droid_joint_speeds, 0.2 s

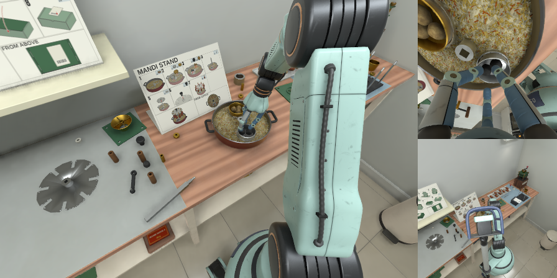R joints 36 30 99 18 52 145, 408 -250 85, 2 20 -98, -97 22 3, 36, tips 0 -17 147, 13 10 155, -39 22 147. Torso joints 286. Base. Head -32 52. Camera 35 170 670, 52 -33 -79, -53 -85 0

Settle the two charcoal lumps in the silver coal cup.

[0.01, 0.01, -0.03, -0.01, 0.02, 0.00, 0.72, 0.000, 0.000, 0.000, 0.000, 0.000, 0.000, 0.000, 0.000, 0.000, 0.000, 0.000, 0.000, 0.00, 0.00, 0.00]
